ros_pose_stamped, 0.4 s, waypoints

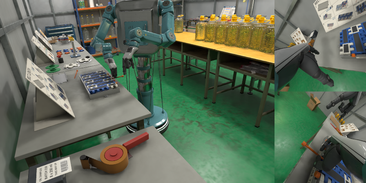R 504 -47 895, 3 -4 -100, 75 67 0, 10, tips 18 29 106, 18 65 107, 6 43 74. L 603 120 996, 0 0 -100, -100 9 0, 72, tips 16 12 123, 15 -105 124, 7 -43 74. Base. Camera 1590 566 1365, -83 -34 -43, -34 94 -8
right_pose: {position: {x: 0.5039, y: -0.0466, z: 0.8949}, orientation: {x: 0.409, y: 0.912, z: -0.011, w: 0.021}}
right_gripper: {position: 0.0102}
right_thumb: {thumb_x: 0.0180, thumb_y: 0.0291, thumb_z: 0.1062}
right_index: {index_x: 0.0177, index_y: 0.0655, index_z: 0.1074}
right_middle: {middle_x: 0.0064, middle_y: 0.0432, middle_z: 0.0737}
left_pose: {position: {x: 0.6027, y: 0.1202, z: 0.9963}, orientation: {x: -0.675, y: 0.738, z: 0.001, w: 0.001}}
left_gripper: {position: 0.0717}
left_thumb: {thumb_x: 0.0156, thumb_y: 0.0123, thumb_z: 0.1229}
left_index: {index_x: 0.0154, index_y: -0.1054, index_z: 0.1238}
left_middle: {middle_x: 0.0066, middle_y: -0.0435, middle_z: 0.0745}
base: {forward: 0.0000, left: 0.0000, turn_left: 0.000}

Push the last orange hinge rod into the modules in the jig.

right_pose: {position: {x: 0.4471, y: -0.0129, z: 0.9059}, orientation: {x: 0.387, y: 0.920, z: -0.063, w: -0.021}}
right_gripper: {position: 0.0108}
right_thumb: {thumb_x: 0.0179, thumb_y: 0.0286, thumb_z: 0.1062}
right_index: {index_x: 0.0177, index_y: 0.0655, index_z: 0.1073}
right_middle: {middle_x: 0.0064, middle_y: 0.0432, middle_z: 0.0740}
left_pose: {position: {x: 0.6026, y: 0.1202, z: 0.9964}, orientation: {x: -0.675, y: 0.738, z: 0.001, w: 0.001}}
left_gripper: {position: 0.0714}
left_thumb: {thumb_x: 0.0156, thumb_y: 0.0116, thumb_z: 0.1233}
left_index: {index_x: 0.0152, index_y: -0.1049, index_z: 0.1241}
left_middle: {middle_x: 0.0066, middle_y: -0.0435, middle_z: 0.0746}
base: {forward: 0.0002, left: 0.0000, turn_left: 0.000}
